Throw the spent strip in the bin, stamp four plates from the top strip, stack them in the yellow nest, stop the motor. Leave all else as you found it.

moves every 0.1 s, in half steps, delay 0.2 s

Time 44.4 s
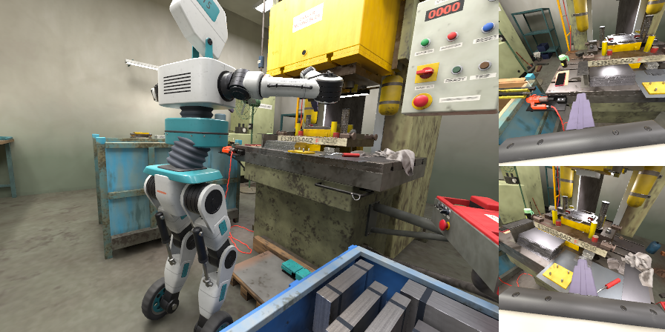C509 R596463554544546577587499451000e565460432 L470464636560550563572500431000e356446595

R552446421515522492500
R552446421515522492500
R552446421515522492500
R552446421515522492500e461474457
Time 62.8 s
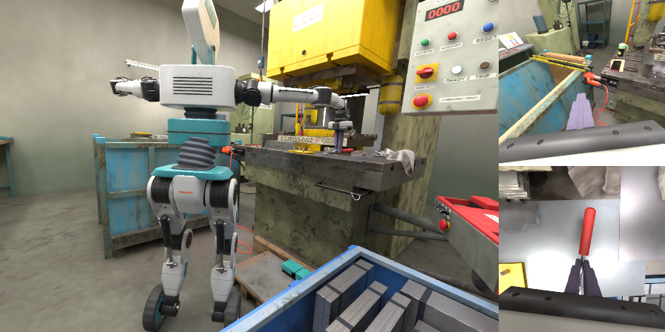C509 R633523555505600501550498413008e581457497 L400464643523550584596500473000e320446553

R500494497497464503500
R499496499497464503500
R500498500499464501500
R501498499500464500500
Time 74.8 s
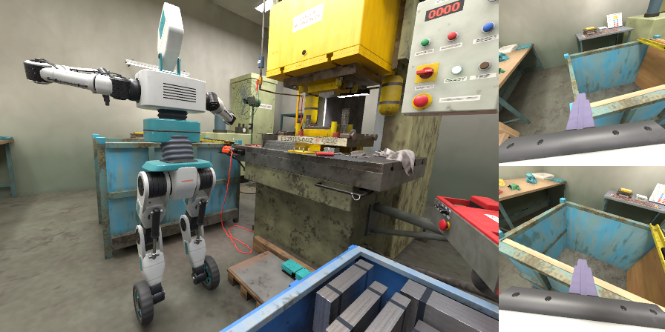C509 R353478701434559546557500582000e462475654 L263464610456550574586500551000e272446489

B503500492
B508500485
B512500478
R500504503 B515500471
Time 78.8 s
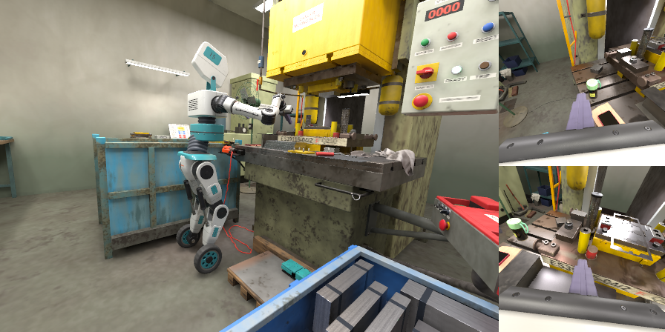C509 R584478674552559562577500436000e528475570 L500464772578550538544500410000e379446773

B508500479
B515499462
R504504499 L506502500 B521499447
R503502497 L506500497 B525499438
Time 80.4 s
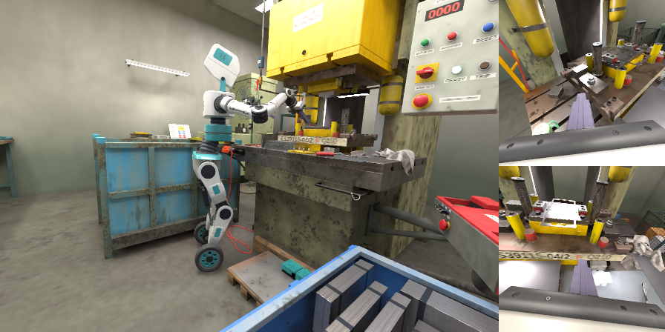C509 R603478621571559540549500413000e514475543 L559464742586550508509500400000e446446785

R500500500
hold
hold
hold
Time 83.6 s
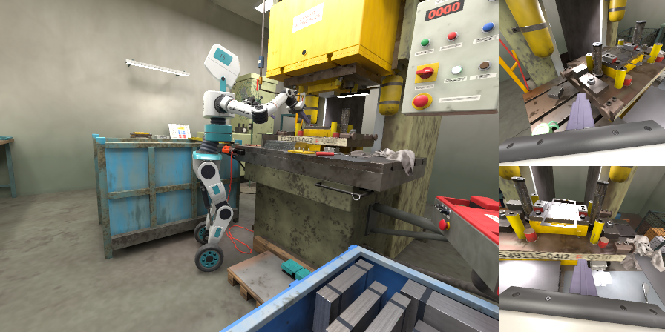C509 R603478621570559540550499413000e514475543 L559464742586550508509500400000e446446785

hold
hold
hold
hold
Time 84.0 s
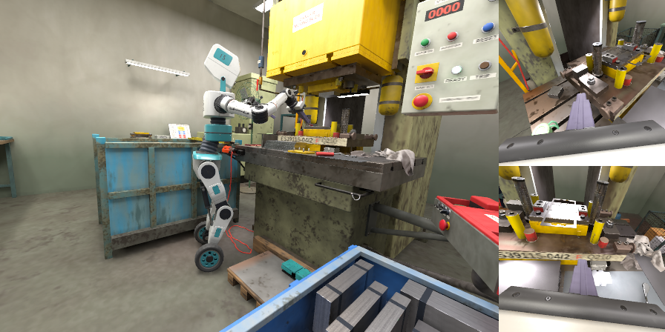C509 R603478621570559540550499413000e514475543 L559464742586550508509500400000e446446785

hold
hold
hold
hold
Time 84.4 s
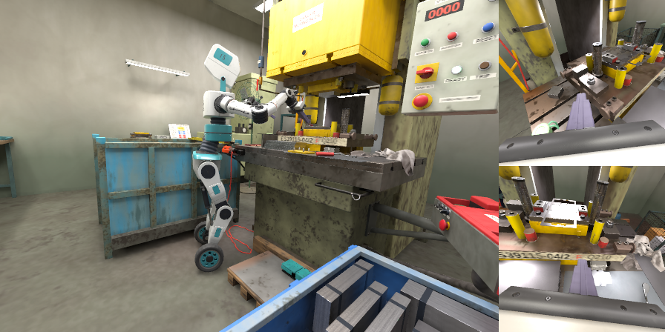C509 R603478621570559540550499413000e514475543 L559464742586550508509500400000e446446785

hold
hold
hold
L510492478493496498500
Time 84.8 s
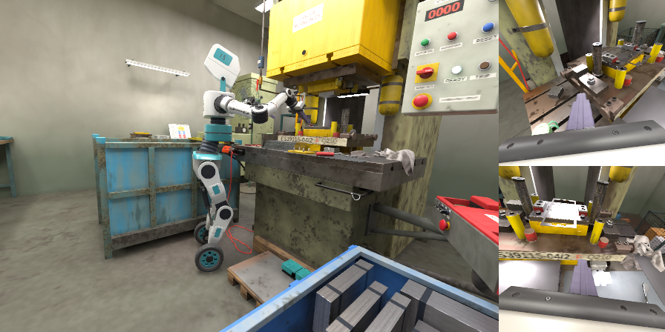C509 R603478621570559540550499413000e514475543 L559464742586550508509500400000e446446785

L521484454483492496510
L529476434473488494507
L534472424469484493508
L537472418469484493500
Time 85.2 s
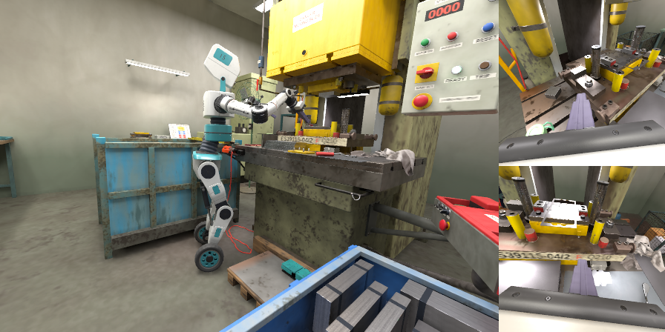C509 R603478621570559540550499413000e514475543 L561462737587549507512494401000e451445784

L537470416469484493510
L536470417469484493500
L536470417468484491500e571482444
L537470418468484491500
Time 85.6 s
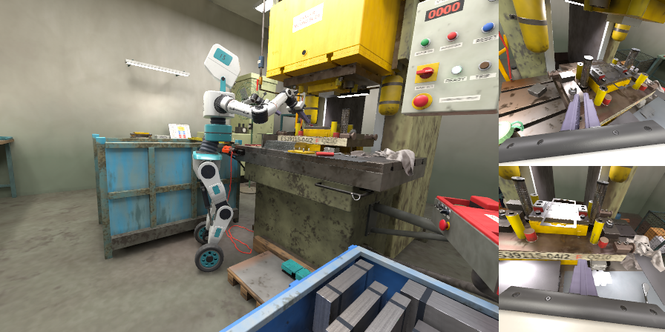C509 R603478621570559540550499413000e514475543 L569456719588546507523471407010e468442775

L537470418468484491504
L537474421468484491500
L537480424468486491503
L538488431469486490500
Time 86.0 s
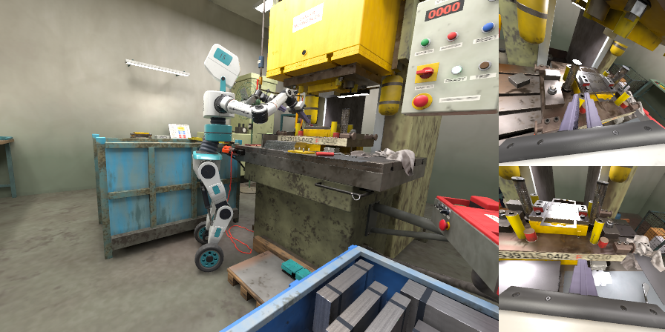C509 R603478621570559540550499413000e514475543 L577449701590543507531448420014e483439762

L539496438468486488503
L540504445468488486500
L541514453468488486503
L543524461470490484500
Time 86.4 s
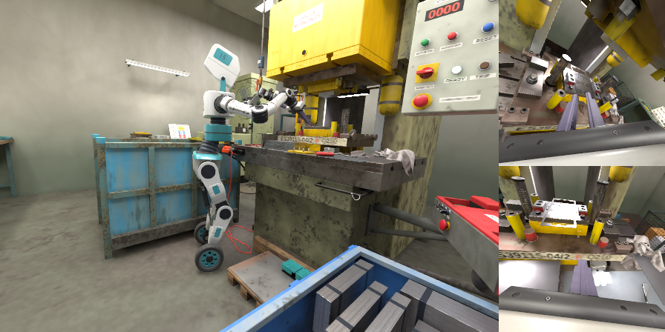C509 R603478621570559540550499413000e514475543 L585446686592538508535428439020e494440748

L544534468470490484503
L544546477470490481500
L543552483471492480503
L544562492471494480500e507560483
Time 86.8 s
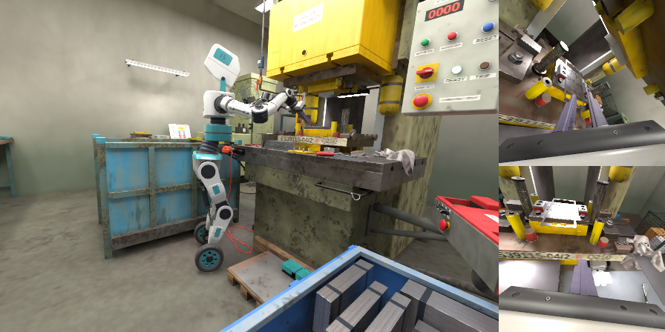C509 R603478621570559540550499413000e514475543 L595451677595530508531413461026e500448739

L545570500470494479504
L542576505471494477500
L541576509476494479500
L532562509480496483500
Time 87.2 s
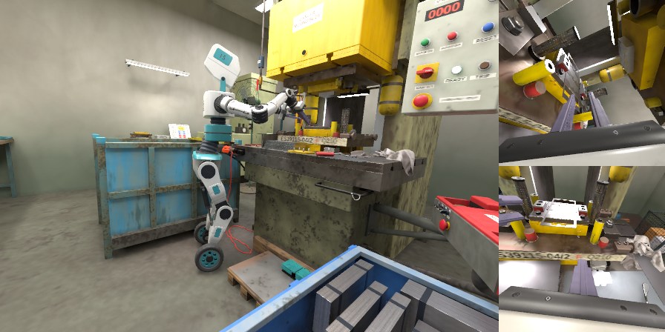C509 R603478621570559540550499413000e514475543 L605465675598517508518403484033e501462734

L521544505486498488500
L510522505493498493500
hold
L500500500
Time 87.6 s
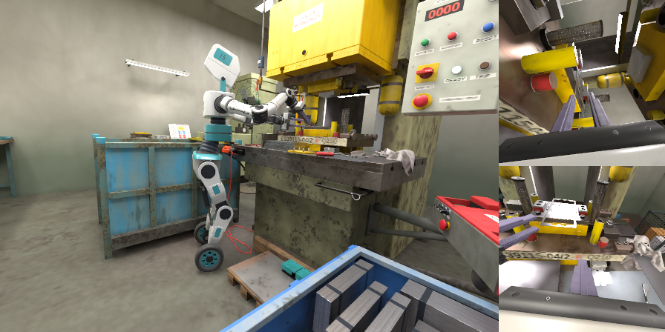C509 R603478621570559540550499413000e514475543 L612478677599506510506400499033e500475731

hold
hold
hold
L521502503
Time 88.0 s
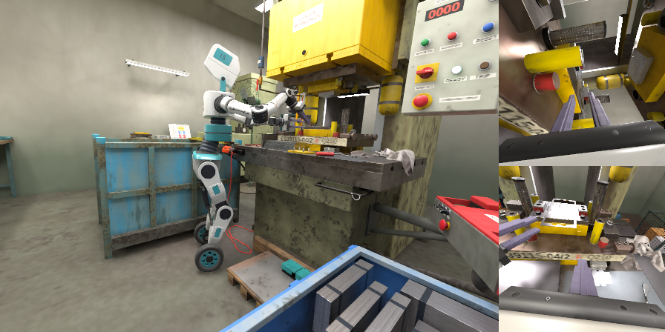C509 R603478621570559540550499413000e514475543 L612479677599505510505400500033e500476730

L542506505499500501495
L554508506
L554508506500500500493
L546508507
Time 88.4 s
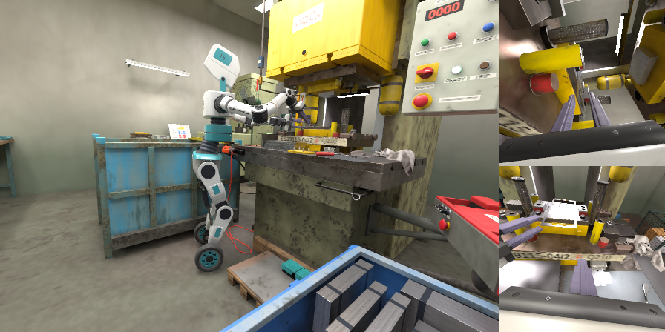C509 R603478621570559540550499413000e514475543 L617480678599505511505400501033e501476728

L537506505
L521502503
hold
hold
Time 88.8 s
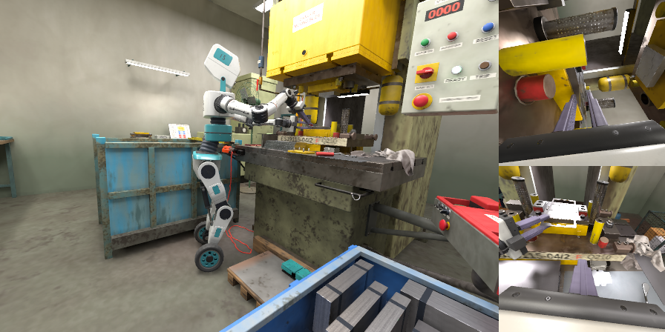C509 R603478621570559540550499413000e514475543 L627482679599505511505400501026e502475720

L500500500500500500474
hold
hold
hold
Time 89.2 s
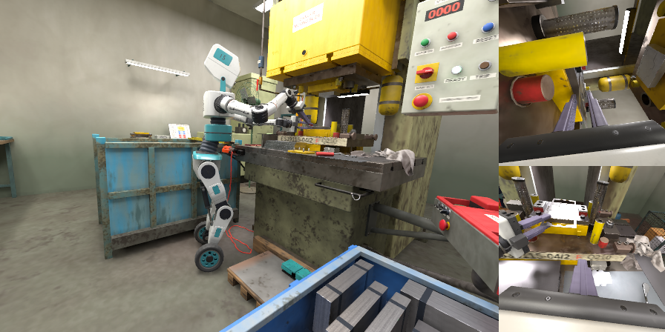C509 R603478621570559540550499413000e514475543 L628481679599505511505400501026e503475719

hold
hold
hold
hold
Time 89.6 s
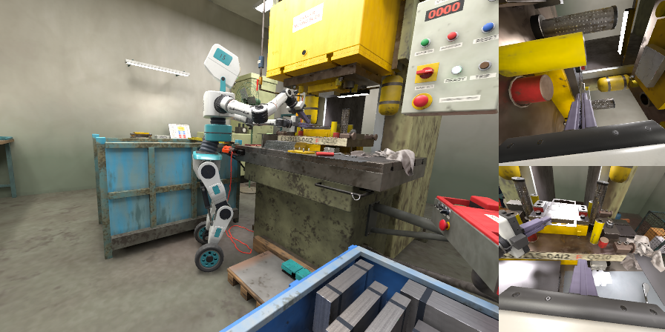C509 R603478621570559540550499413000e514475543 L628481679599504511504400501002e502475719

hold
hold
hold
hold
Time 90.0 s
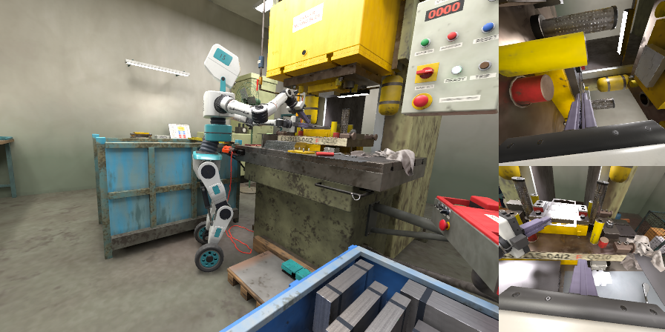C509 R603478621570559540550499413000e514475543 L628481679599503511503400500002e502475719

hold
hold
hold
hold
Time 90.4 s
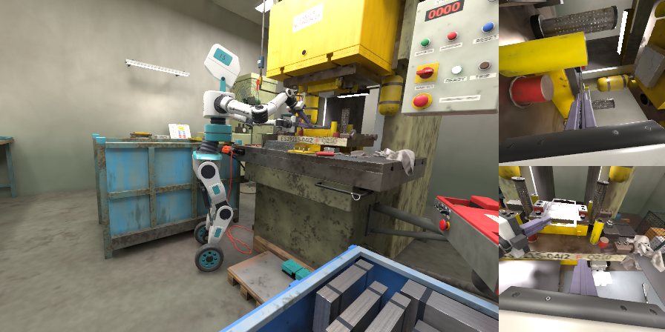C509 R603478621570559540550499413000e514475543 L628481679599503511503400500002e502475719

L497476500e507480505
L493450498500498503500e505466512
L487432504501496499500
L481420509503492489500
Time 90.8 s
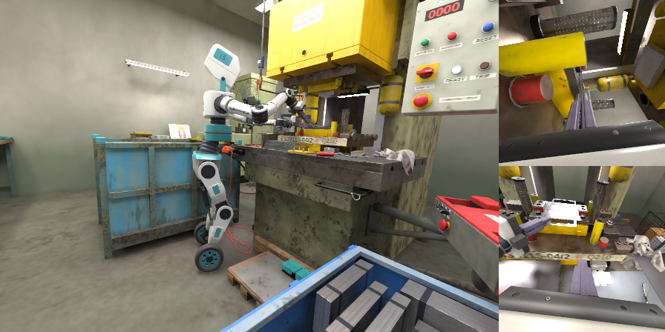C509 R603478621570559540550499413000e514475543 L627480679599504511504400501002e503474720

L473408521508486482500
L464400535510480478500
L455402551511478477500
L448412565510478478500e495478539
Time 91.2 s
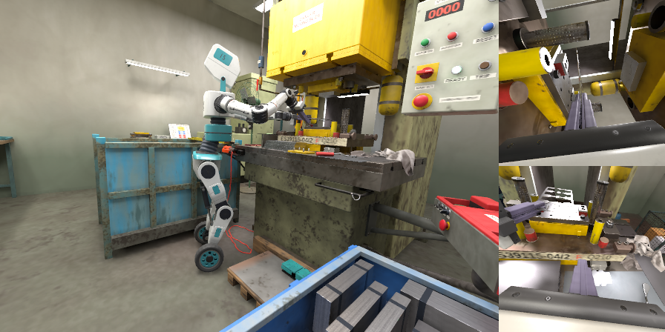C509 R603478621570559540550499413000e514475543 L623464681598500517501400498002e504467722

L443436583505478485500e488482556
L442464597499482493500
L443486605497484500500
L446498608497486503500
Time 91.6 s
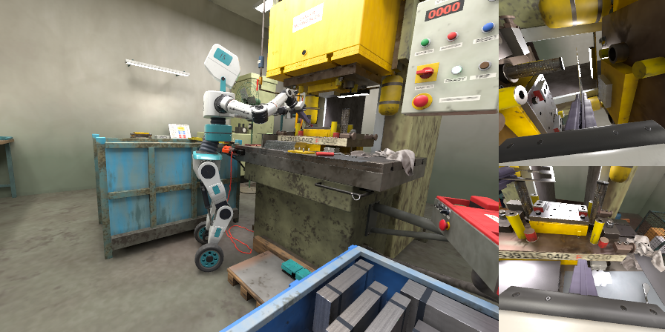C509 R603478621570559540550500413000e514475543 L612446695593487533489401492002e502463730

L445502606496486504500e462504577
L445504606494486503500e458498576
L445504606494486503500
L446506608494488505500
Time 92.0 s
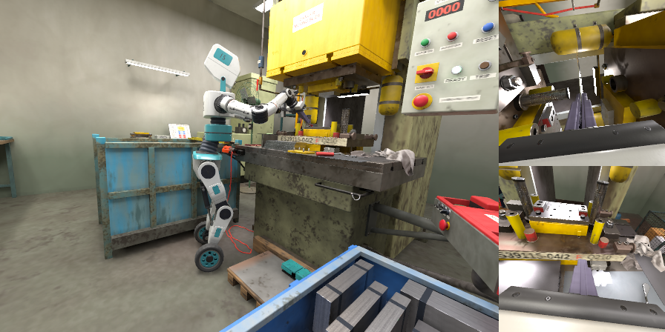C509 R603478621570559540550500413000e514475543 L600445717590491543493400494002e495464748

L446504608494488505500
L443504607496486504500
L443504605496486504500e442498555
L445504603496486504500e439492552
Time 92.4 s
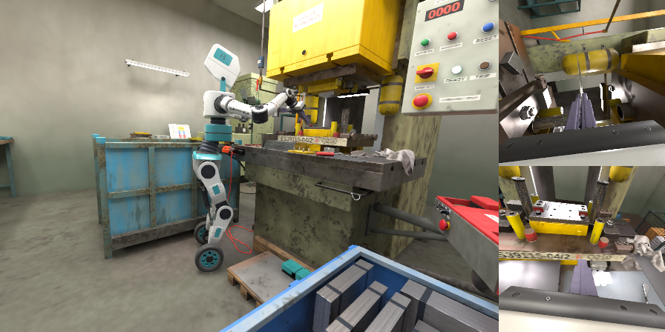C509 R603478621570559540550500413000e514475543 L588446740586498551498400500002e484464763

L446502605496486504500e435490550
R497502503 L443504605494486505500
R489510521504498507500 L443502605494488505500
R481522541508494515500 L445502603497488505500
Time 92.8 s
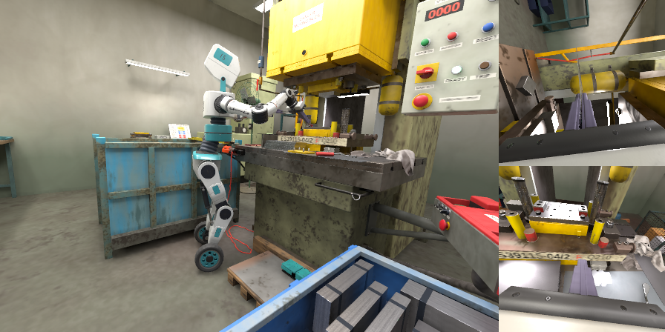C509 R603478621570559540550499413000e514476543 L576448763580505559503400504002e471463775

R471534561510492523500 L443504605498486504500
R463542576513492529500 L444506602496486504500
R460544581514492528500 L444504602496486504500e432488520
R459544580514490528500 L442502603496484504500e431480519
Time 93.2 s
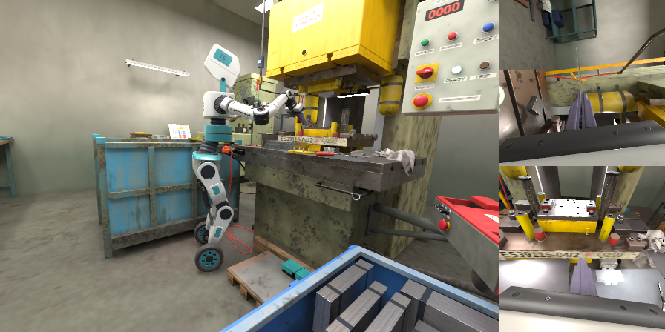C509 R599482629562563546553509415000e517478547 L564449786574512566508401510002e455462783

R459544580515490529500 L439504600497484505500e433484515
R459544583514490530500 L435506598497484505500e439494509
R459540583515490529500 L431506597496482504500
R459540580515490529500 L426508594496482504500
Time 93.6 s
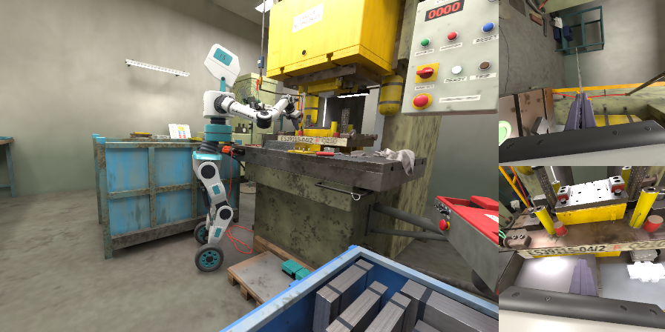C509 R590492647544569557554530421000e522482556 L551450808566519572511402516002e440459787

R461538576514490528500 L422508589496480504500
R462536572513490526500 L418508585497478503500
R469528558512492522500 L412510579497476503500
R479518540508496515500 L407510576497474503500
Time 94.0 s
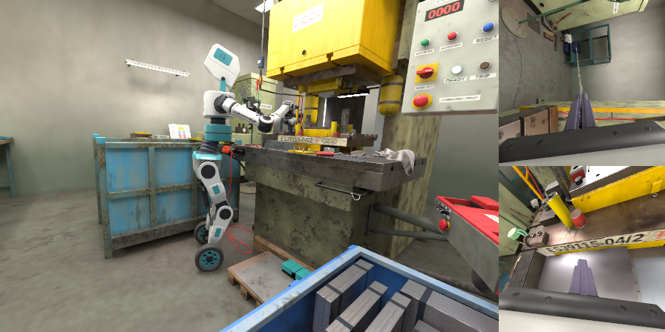C509 R582501664524570567551550430000e524487566 L535453829555526579513403522002e427457788

R490508519504498507500 L403512571497472503500
R495504507 L399514567497472503500
L395514560496470501500
L391514552497468500500
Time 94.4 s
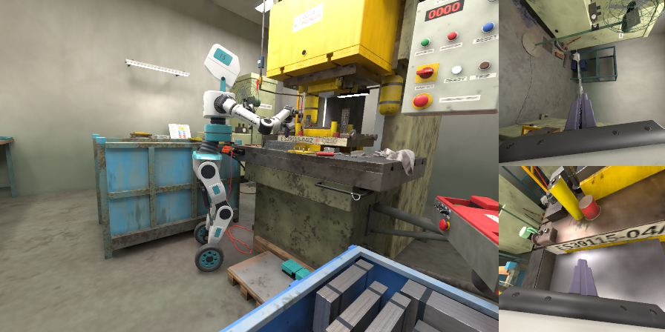C509 R577505674513569572547560435000e525490572 L515455845539530587510405528002e417455787

L388516546499468501500
L387518542499468501500
L385518536497466500500
L382518531499464501500e467496490
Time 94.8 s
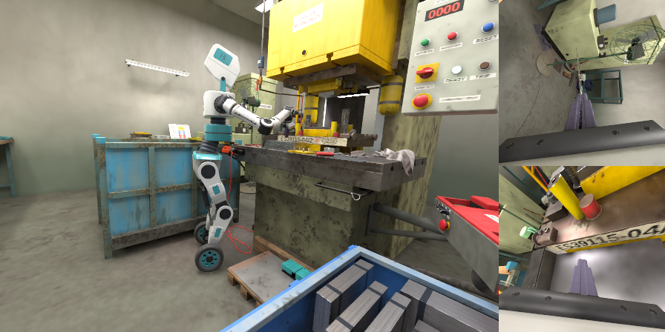C509 R577505674513568572547560435000e525490572 L492459857517534592504406534002e407453785

L381518526499464501500e468498488
L380518522500464500500e467494487
L380520519500464500500e470494487
L380520516500464500500
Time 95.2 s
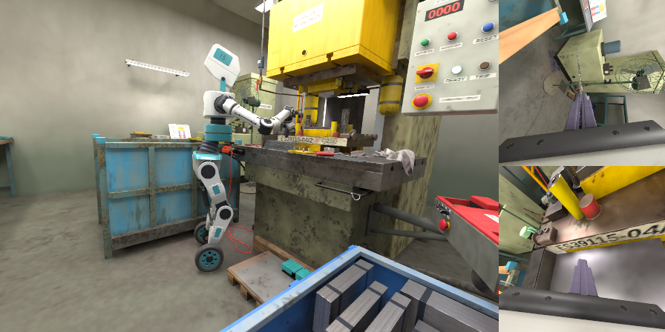C509 R577505674513568572547560435000e525490572 L466464865492537593495407536002e400452783

L382520515499464501500
L380518511499464501500
L379518506500462500500
L381520502503462500500
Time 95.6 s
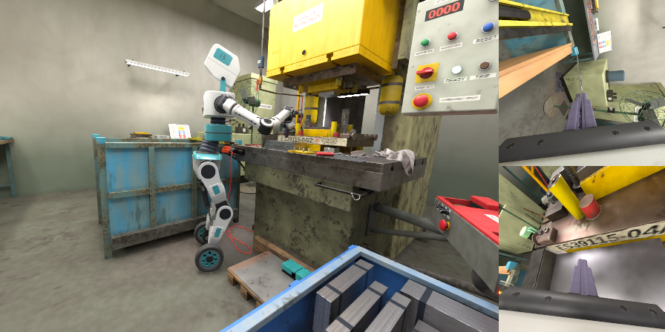C509 R577505674513568572547560435000e525490572 L440468869468539586485408535002e393450780

L383520495503464500500
L383520489503464500500
L383518484503462500500e481498488
L385518480504462502500e481504488
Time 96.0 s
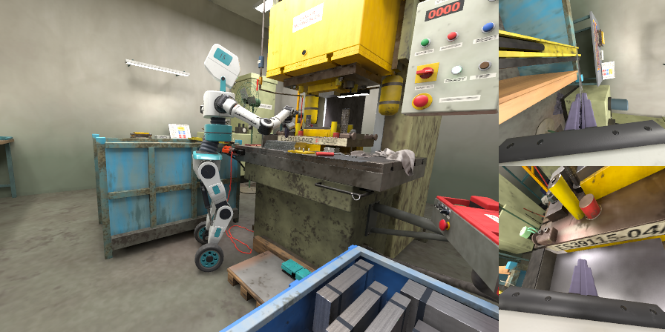C509 R577505674513568572547560435000e525490572 L414473869445539574474408530002e388448777

L389518476506464500500
L390518470506464500500
L392520463506462500500
L392520457508462500500
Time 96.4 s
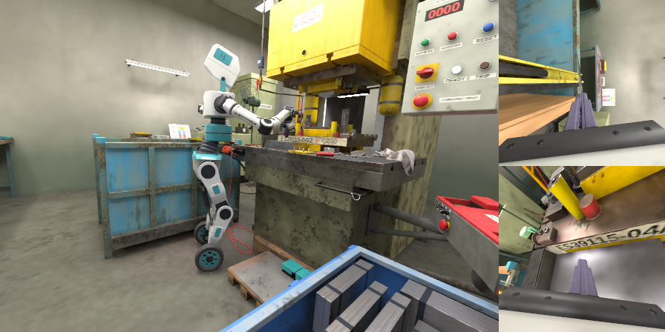C509 R577505674513568572547560435000e525490572 L388478865427539556466408519002e384448774

L395518455508464500500
L395518452507464502500
L396520451507464502500e482508486
L398518452508464500500e485510489
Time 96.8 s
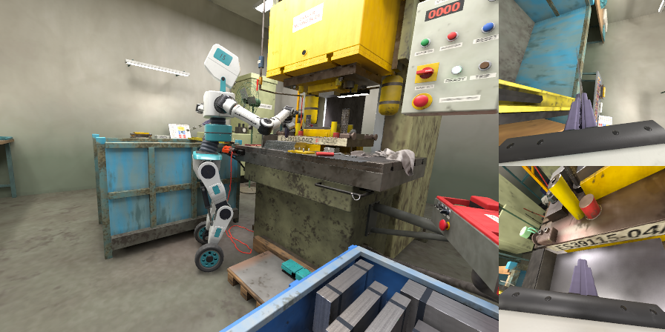C509 R577505674513568572547560435000e525490572 L364482856414537536462408504002e380447771

L401518452508464500500e488510489
R501500499 L406518455505468503538e493510495
L425514465503476503500e496510498
L449508476503482503500
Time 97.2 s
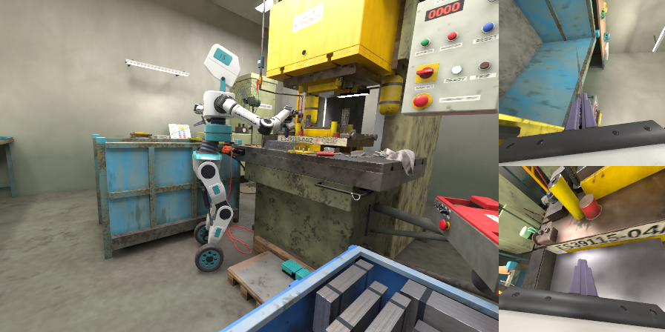C509 R577505674513568572547560435000e525490572 L342487846408537512462408488002e377449768

L475504487
L495500497501498501500
hold
hold
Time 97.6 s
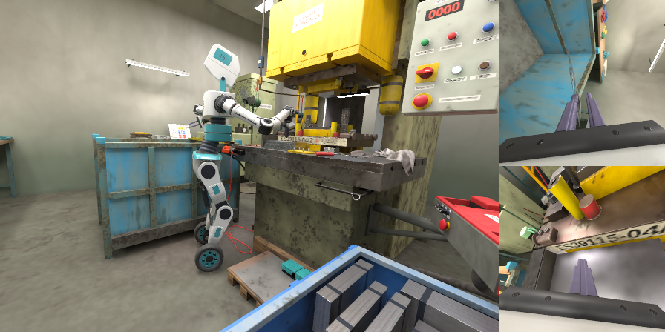C509 R577505674513568572547560435000e525490572 L329490840407536500465408481031e376451768

hold
hold
hold
hold
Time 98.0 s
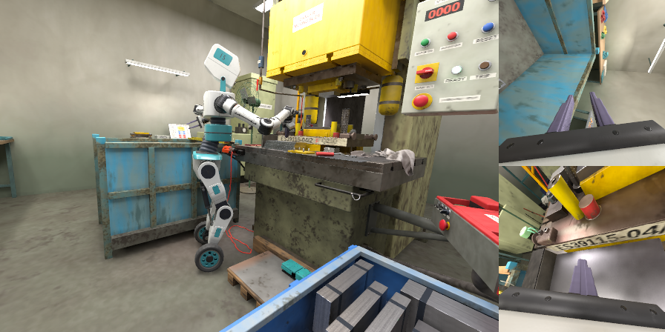C509 R577505674513568572547560435000e525490572 L329489840407536500465408481040e376451768

hold
hold
hold
hold
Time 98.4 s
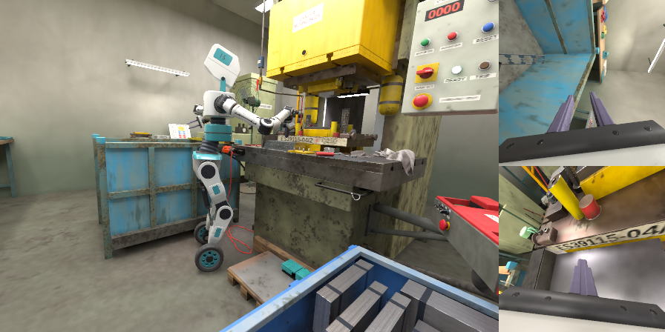C509 R577505674513568572547560435000e525490572 L330489840407536500465408481040e376451768

hold
hold
hold
hold
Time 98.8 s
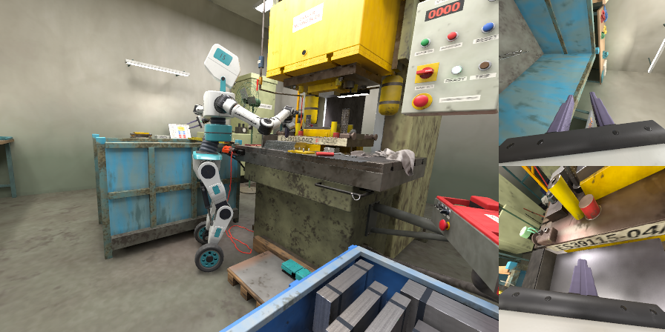C509 R577505674513568572547560435000e525490572 L330489840407536500465408481040e376451768

hold
hold
hold
hold
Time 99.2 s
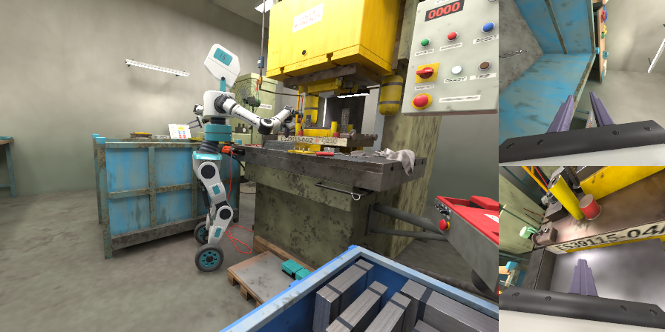C509 R577505674513568572547560435000e525490572 L330489840407536500465408481040e376451768

hold
hold
hold
hold
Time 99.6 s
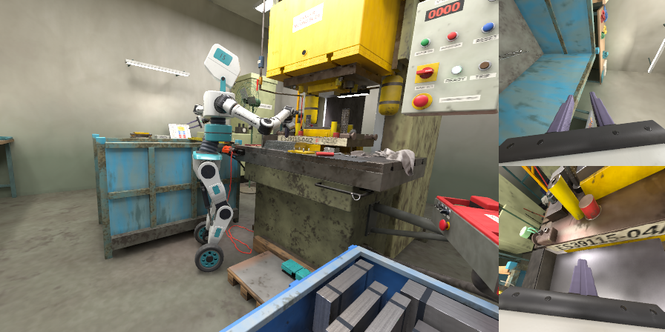C509 R577505674513568572547560435000e525490572 L330489840407536500465408481040e376451768

hold
hold
hold
hold
